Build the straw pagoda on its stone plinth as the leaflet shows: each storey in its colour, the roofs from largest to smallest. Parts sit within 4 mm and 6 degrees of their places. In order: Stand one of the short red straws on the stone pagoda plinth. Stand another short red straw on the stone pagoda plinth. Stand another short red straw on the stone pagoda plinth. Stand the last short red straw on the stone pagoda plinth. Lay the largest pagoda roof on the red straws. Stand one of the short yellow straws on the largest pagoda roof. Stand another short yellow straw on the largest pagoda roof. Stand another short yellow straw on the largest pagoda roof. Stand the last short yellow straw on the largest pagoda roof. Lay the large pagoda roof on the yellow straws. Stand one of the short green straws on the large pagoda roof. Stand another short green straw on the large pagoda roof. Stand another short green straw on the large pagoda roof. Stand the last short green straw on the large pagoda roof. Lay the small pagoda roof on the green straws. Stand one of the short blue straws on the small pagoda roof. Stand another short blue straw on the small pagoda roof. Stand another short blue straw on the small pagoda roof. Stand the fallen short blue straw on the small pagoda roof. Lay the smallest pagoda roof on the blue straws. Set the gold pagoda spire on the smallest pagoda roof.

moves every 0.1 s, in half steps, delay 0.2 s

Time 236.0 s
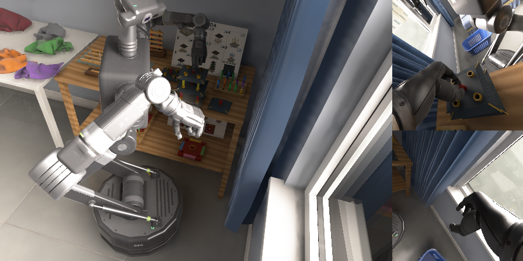C545 R502658406500600500598500521023t515520625i515573625m507544574r490540566l478539559e426644353 L509701567499600495505505600006t516469624i516442626m506455563r490457556l478458551e444664621

L503496501t500502500i500497500
L503482501t500508500i499490500m500501504r500502504l500501503
L504466500t500510500i499488500r500501503
L514460503500498500500t500507500m500501508r500502507l501502506
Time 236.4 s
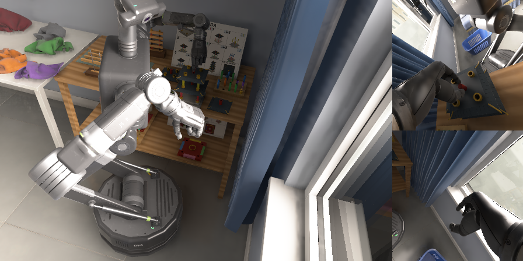C545 R502658406500600500598500521023t515520625i515573625m507544574r490540566l478539559e426644353 L509701567499600495505505600009t516471624i517439626m506455563r490457556l478458551e444664621

L533464509502496499500t499503500m500500506r500501504l500501503
L560480518502494499500m500500506r500500504
L582498525503490501500m500500504r500500502l500500502
L599514529503486501500m500500502r500500502e575528484
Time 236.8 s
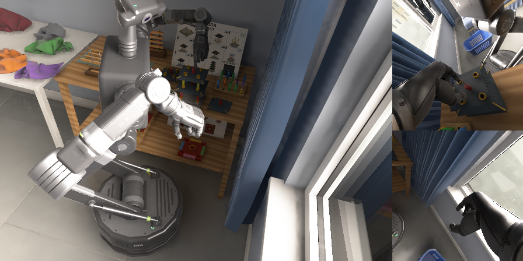C545 R502658405500600500598500521023t515520625i515573625m507544574r490540566l478539559e426644353 L512694568500600495503505600023t516480625i516428626m506456570r490459562l478461556e448665620

L604526531502486499500m500500501r500500502
L604536531502484499500r500500502l501500502
L599544531504484499500r500501501
L597554530504484499500r500501501
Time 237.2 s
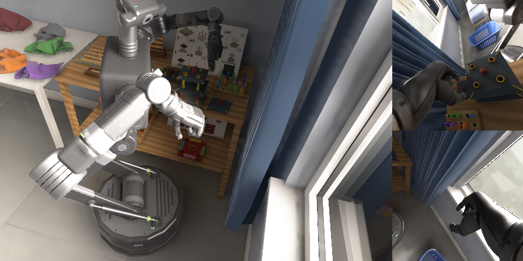C545 R503659406500600500598500521023t515520625i515573625m507544574r490540566l478539559e427645353 L531696574499600496495504600023t515480625i516427626m506456574r490459565l478461558e463672617

L594562529504484499500
L585570526504484499500
L572572522504486499500
L553572516504490499500
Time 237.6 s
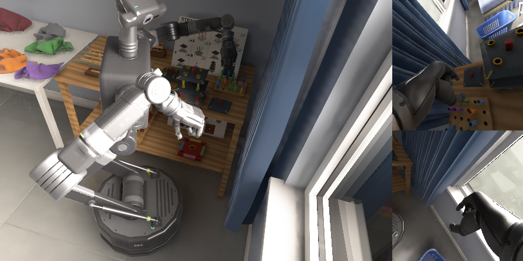C545 R502658406500600500598500521023t515520625i515573625m507544574r490540566l478539559e427645353 L550706580499600497483502599023t515480625i516427626m506456574r490460566l479461559e477677611

L534564511504492499500e518514485
L515550507
L505532502
L500516500502498499500
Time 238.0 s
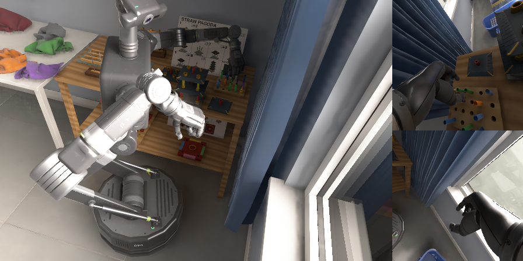C545 R503659406500600500598500521023t515520625i515573625m507544574r490540566l478539559e427645353 L562721584499600499475501597023t515480625i516427626m506456574r490460566l479461559e485681606

L500506500
hold
hold
hold
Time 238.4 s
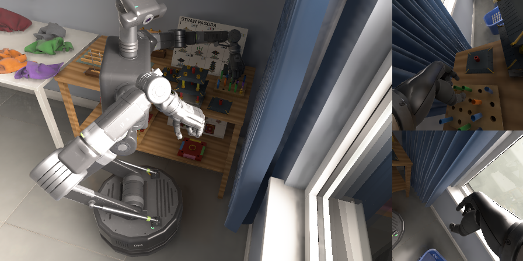C545 R503659406500600500598500521023t515520625i515573625m507544574r490540566l478539559e427645353 L563725584500600500474500597023t515480625i516427626m506456574r490460566l479461559e484682605

hold
L500498500
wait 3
L500520500t500494500i499507500
L500538500
L500540500t500494500i499507499
L500526500t500495500i500508499
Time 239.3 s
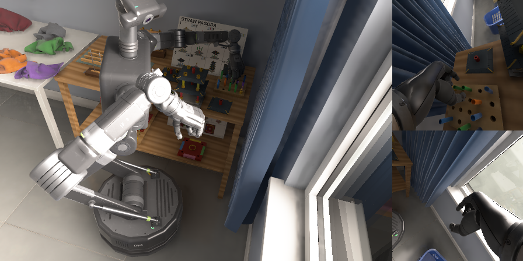C545 R503659405500600500598500521023t515520625i515573625m507544574r490540566l478539559e427645353 L563727584500600500474500597021t515479625i516429626m506456574r490460566l479461559e484683605

L500512500t500495500i501507500
Lt500495500
Lt500495500i501505500
Lt500495500i501506500
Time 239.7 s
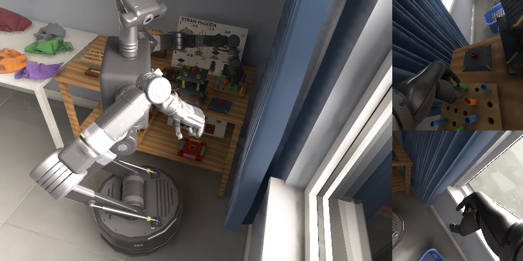C545 R503659406500600500598500521023t515520625i515573625m507544574r490540566l478539559e427645353 L563733584500600500474500597009t515471625i515438626m506456574r490460566l479461559e484685604

Lt500495500i501506500
Lt500498499i500502499
L501498502t501494498i501506497m500500499r500500499l500500499
L501484502t501492497i501508497m500500497r500500497l500500497
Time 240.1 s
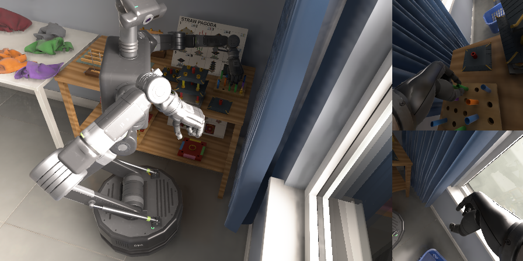C545 R503659406500600500598500521023t515520625i515573625m507544574r490540566l478539559e427645353 L563733584500600500474500597002t515467625i516443627m506456574r490460566l479461559e484685604

L500464500
L492440497500502500500m500500497r500500497
L480422493500504500500m500500497r500500497l501499498
L463414486498506501500m500500497l501499498
